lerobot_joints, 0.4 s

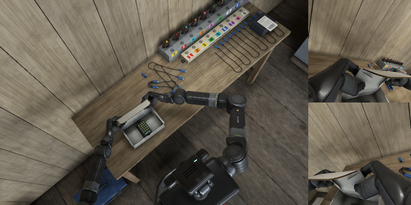R joints 62 46 -74 93 95 -15 46, 561 -57 150, -2 91 -41, 100 4 4, 6, tips 15 31 123, 24 53 125, 6 53 125, -10 43 56, -22 42 51. L joints 64 51 -78 97 87 -9 57, 557 88 153, 5 -91 -40, -100 -4 -4, 7, tips 15 -31 124, 24 -52 125, 6 -52 125, -10 -42 56, -22 -42 51. Torso joints 284. Base. Camera 14 99 1484, 36 -15 -92, -56 -83 -9
{"right_j1.pos": 62.4, "right_j2.pos": 45.9, "right_j3.pos": -73.6, "right_j4.pos": 93.4, "right_j5.pos": 95.3, "right_j6.pos": -14.6, "right_j7.pos": 45.5, "right_grip.pos": 6, "right_thumb_x.pos": 15.2, "right_thumb_y.pos": 31.5, "right_thumb_z.pos": 123.2, "right_index_x.pos": 24.4, "right_index_y.pos": 52.5, "right_index_z.pos": 124.9, "right_middle_x.pos": 6.5, "right_middle_y.pos": 52.6, "right_middle_z.pos": 124.7, "right_ring_x.pos": -10.0, "right_ring_y.pos": 43.2, "right_ring_z.pos": 55.8, "right_little_x.pos": -21.8, "right_little_y.pos": 41.8, "right_little_z.pos": 50.6, "left_j1.pos": 64.5, "left_j2.pos": 51.4, "left_j3.pos": -78.1, "left_j4.pos": 97.3, "left_j5.pos": 86.9, "left_j6.pos": -9.3, "left_j7.pos": 57.2, "left_grip.pos": 7, "left_thumb_x.pos": 14.6, "left_thumb_y.pos": -30.6, "left_thumb_z.pos": 124.0, "left_index_x.pos": 24.1, "left_index_y.pos": -52.4, "left_index_z.pos": 125.3, "left_middle_x.pos": 5.8, "left_middle_y.pos": -52.4, "left_middle_z.pos": 125.3, "left_ring_x.pos": -9.8, "left_ring_y.pos": -41.8, "left_ring_z.pos": 56.3, "left_little_x.pos": -21.6, "left_little_y.pos": -41.9, "left_little_z.pos": 51.1, "t1.pos": 284.2, "forward.pos": 0.0, "left.pos": 0.0, "turn_left.pos": 0.0}

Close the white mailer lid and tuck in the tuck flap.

{"right_j1.pos": 55.0, "right_j2.pos": 48.6, "right_j3.pos": -61.3, "right_j4.pos": 89.5, "right_j5.pos": 110.7, "right_j6.pos": -23.1, "right_j7.pos": 25.5, "right_grip.pos": 23, "right_thumb_x.pos": 15.0, "right_thumb_y.pos": 22.8, "right_thumb_z.pos": 123.5, "right_index_x.pos": 24.4, "right_index_y.pos": 66.6, "right_index_z.pos": 125.1, "right_middle_x.pos": 6.9, "right_middle_y.pos": 66.2, "right_middle_z.pos": 124.7, "right_ring_x.pos": -10.0, "right_ring_y.pos": 41.2, "right_ring_z.pos": 58.7, "right_little_x.pos": -21.8, "right_little_y.pos": 40.8, "right_little_z.pos": 53.6, "left_j1.pos": 54.1, "left_j2.pos": 54.7, "left_j3.pos": -63.0, "left_j4.pos": 94.0, "left_j5.pos": 111.8, "left_j6.pos": -18.1, "left_j7.pos": 27.4, "left_grip.pos": 25, "left_thumb_x.pos": 14.4, "left_thumb_y.pos": -21.9, "left_thumb_z.pos": 124.3, "left_index_x.pos": 24.9, "left_index_y.pos": -67.7, "left_index_z.pos": 125.5, "left_middle_x.pos": 6.2, "left_middle_y.pos": -67.1, "left_middle_z.pos": 125.4, "left_ring_x.pos": -9.8, "left_ring_y.pos": -41.8, "left_ring_z.pos": 59.3, "left_little_x.pos": -21.6, "left_little_y.pos": -39.9, "left_little_z.pos": 53.1, "t1.pos": 284.2, "forward.pos": 0.0, "left.pos": 0.0, "turn_left.pos": 0.0}
